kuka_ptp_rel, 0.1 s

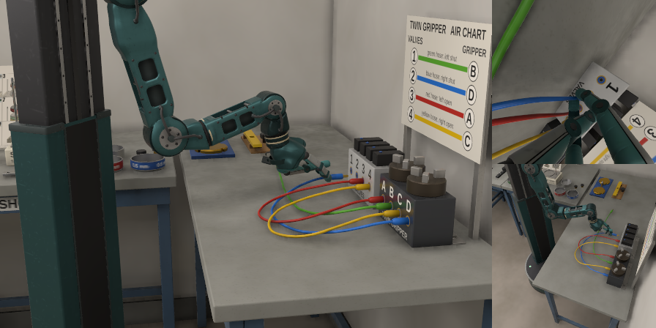R joints -47 7 101 -1 -94 4, 413 343 53, 59 54 -60, 44 40 80, 21, tips 0 35 135, 10 6 159, -8 4 158. Torso joints 722. Base. Camera 909 -1158 526, -41 87 -27, 90 43 -1

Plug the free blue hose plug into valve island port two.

PTP_REL {A1 0.18, A2 0.54, A3 -0.65, A4 0.05, A5 0.13, A6 -0.17}
GRIP(6.0)
